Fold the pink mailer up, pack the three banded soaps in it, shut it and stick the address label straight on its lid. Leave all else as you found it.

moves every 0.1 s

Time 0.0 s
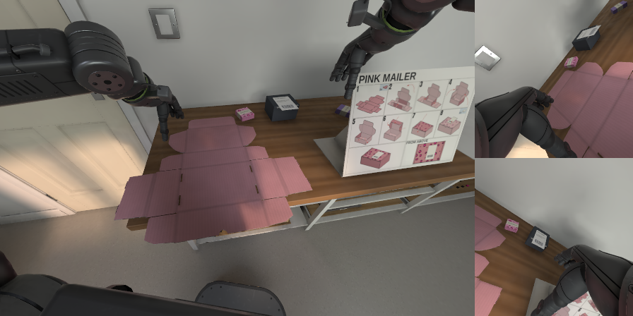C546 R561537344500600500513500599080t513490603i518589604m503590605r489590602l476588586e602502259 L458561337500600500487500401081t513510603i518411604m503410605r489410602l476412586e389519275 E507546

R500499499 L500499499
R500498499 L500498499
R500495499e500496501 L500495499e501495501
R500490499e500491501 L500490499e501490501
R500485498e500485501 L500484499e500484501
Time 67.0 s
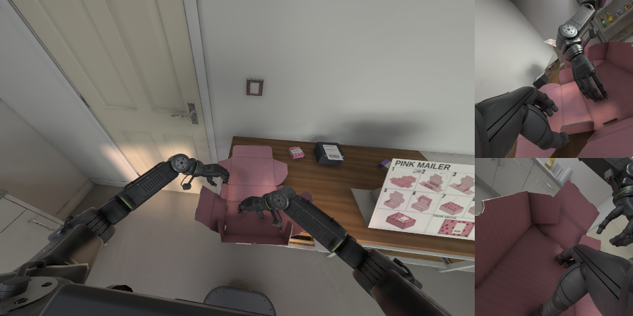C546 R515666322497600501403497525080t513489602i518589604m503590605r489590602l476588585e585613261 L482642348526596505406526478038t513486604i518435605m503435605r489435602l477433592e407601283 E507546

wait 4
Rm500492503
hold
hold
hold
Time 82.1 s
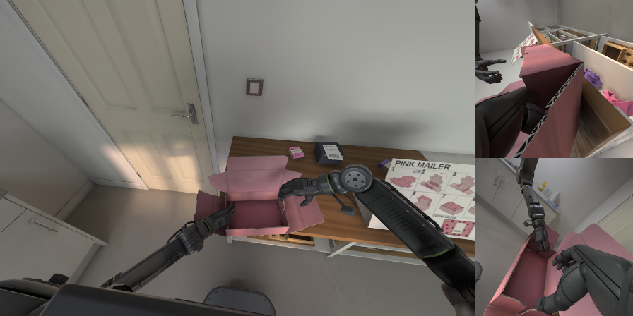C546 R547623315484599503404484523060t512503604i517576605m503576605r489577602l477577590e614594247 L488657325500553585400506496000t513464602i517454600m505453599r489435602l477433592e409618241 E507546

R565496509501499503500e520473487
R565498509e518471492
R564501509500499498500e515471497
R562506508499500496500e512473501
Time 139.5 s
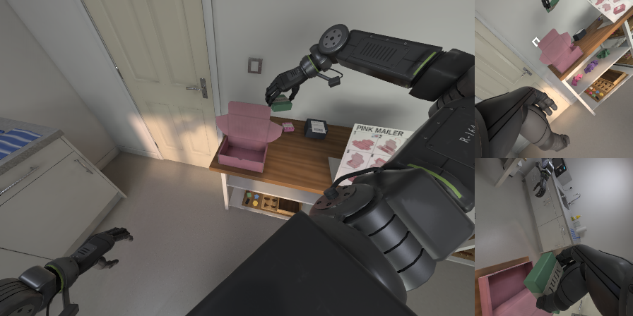C548 R538569379492594533403500477060t512506605i518578605m503578605r489578602l477576591e600530308 L419625276506598517471518406045t512489605i518432605m503432605r489431602l477430592e389578176 E462548

B506509500
hold
hold
hold
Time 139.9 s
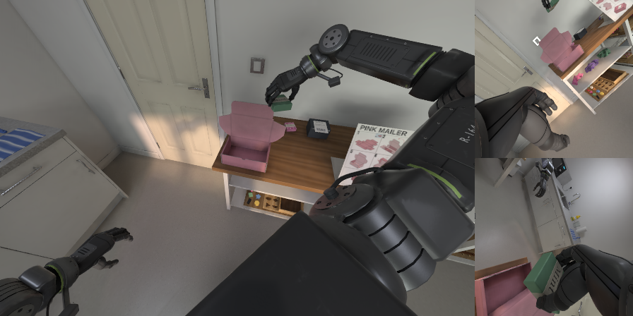C548 R538569379492594533403500477060t512506605i518578605m503578605r489578602l477576591e600530308 L419625276506598517471518406045t512489605i518432605m503432605r489431602l477430592e388578176 E462548

hold
hold
hold
hold
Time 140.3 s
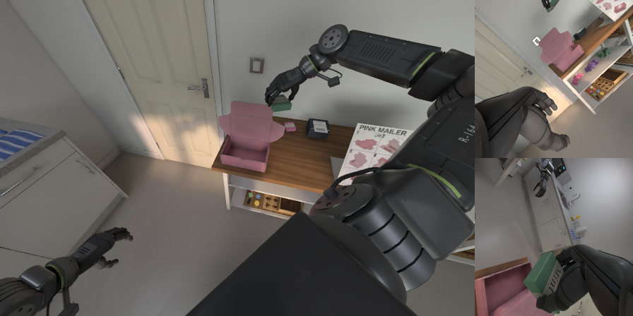C548 R538569379492594533403500477060t512506605i518578605m503578605r489578602l477576591e599530308 L419625276506598517471518406045t512489605i518432605m503432605r489431602l477430592e388578176 E462548

hold
hold
R497521503500504500500
R493544508500507500500
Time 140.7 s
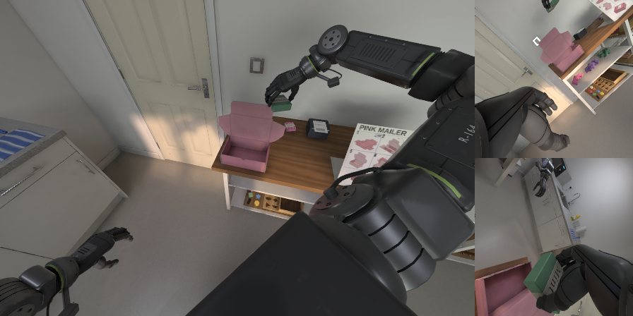C548 R538569379492594533403500477060t512506605i518578605m503578605r489578602l477576591e599531308 L419625276506598517471518406045t512489605i518432605m503432605r489431602l477430592e388578176 E462548

R490560511500510500500
R489564512500510500500e495521514
R489564512501510500500
R489564512501511500500
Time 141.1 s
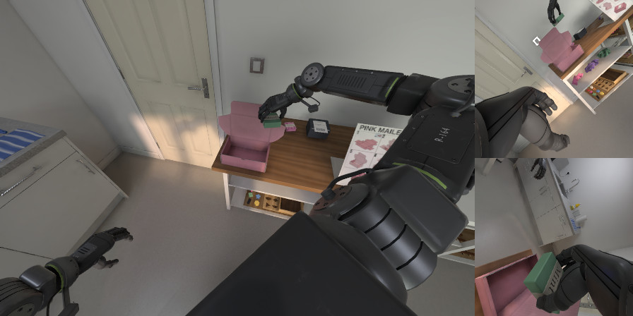C548 R534593384497594533401500490060t512506605i518578605m503578605r489578602l477576591e598539313 L419625276506598517471518406045t512489605i518432605m503432605r489431602l477430592e388578176 E462548

R489563512501511500500
R488563513501512500500
R486562516501514500500
R484561519501516500500
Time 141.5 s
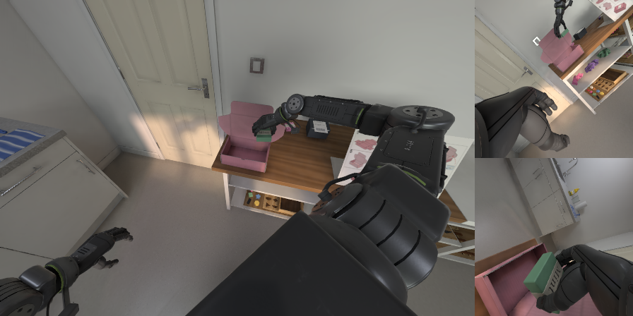C548 R530616389502594533400500505060t512506604i518578605m503578605r489578602l477576591e595557318 L419625276506598517471518406045t512489605i518432605m503432605r489431602l477430592e388578176 E462548

R481559523501518500500
R480555523501518500500
R485537515501513500500
R492517506
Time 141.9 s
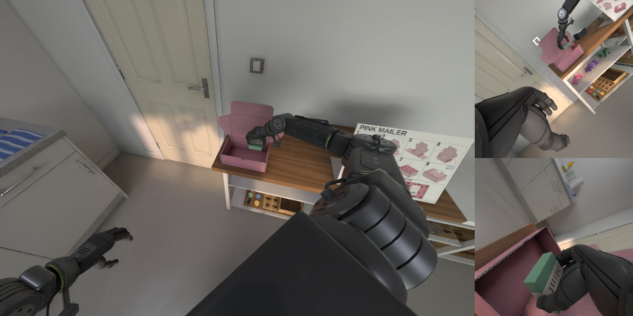C548 R525634397508594532403500523060t512506604i518578605m503578605r489578602l477576591e586577321 L419625276506598517471518406045t512489605i518432605m503432605r489431602l477430592e388578176 E462548

Rt501523497r501496500
R500499499
hold
hold
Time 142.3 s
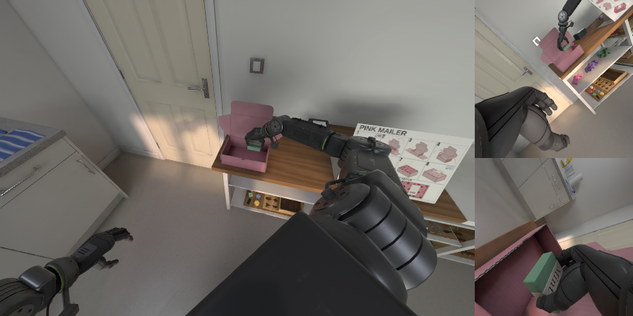C548 R524637398509594533404500526060t513506605i518578605m503578605r490578602l477576591e585578321 L419625276506598517471518406045t512489605i518432605m503432605r489431602l477430592e388578176 E462548

hold
hold
hold
R500499499
hold
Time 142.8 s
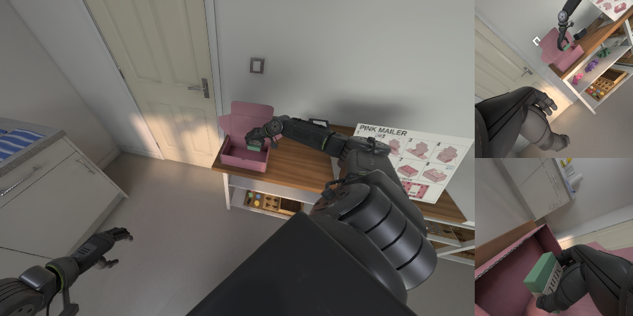C548 R524637398509594533404500526060t513506605i518578605m503578605r490578602l477576591e585578321 L419625276506598517471518406045t512489605i518432605m503432605r489431602l477430592e388578176 E462548

hold
hold
R502516499
R503535500500499500500
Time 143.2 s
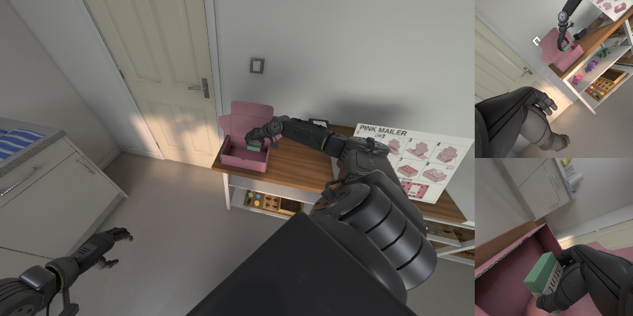C548 R524637398509594533404500526060t513506605i518578605m503578605r490578602l477576591e584579321 L419625276506598517471518406045t512489605i518432605m503432605r489431602l477430592e388578176 E462548

R503548499
R503550499501499500500
R502543499
R501534498
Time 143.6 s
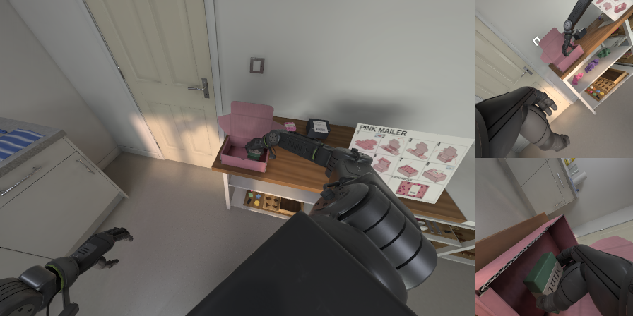C548 R525656398508594533403500525060t513506605i518578605m503578605r490578602l477576591e579588320 L419625276506598517471518406045t512489605i518432605m503432605r489431602l477430592e388578176 E462548

R500524498
R500516498
R500508499
R500503499
